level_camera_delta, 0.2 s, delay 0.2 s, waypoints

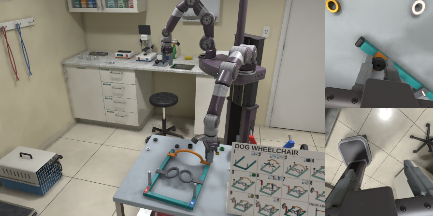R 24 563 1933, 0 100 0, -47 0 88, 94. L 223 845 1105, -1 100 0, 13 0 -99, 26. Base. Camera 898, -1 44 90, 100 2 0

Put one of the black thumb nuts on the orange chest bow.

R500500500 L500504500500501499475 B500500500
